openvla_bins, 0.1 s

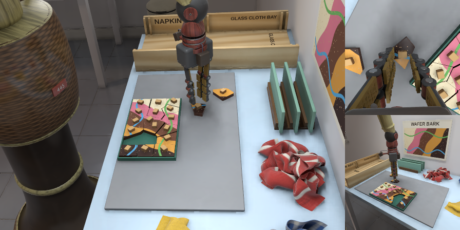R 74 -58 1163, 9 77 63, -82 41 -39, 26. Camera 768, -9 -77 -64

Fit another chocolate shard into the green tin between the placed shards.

128 131 130 128 128 128 50
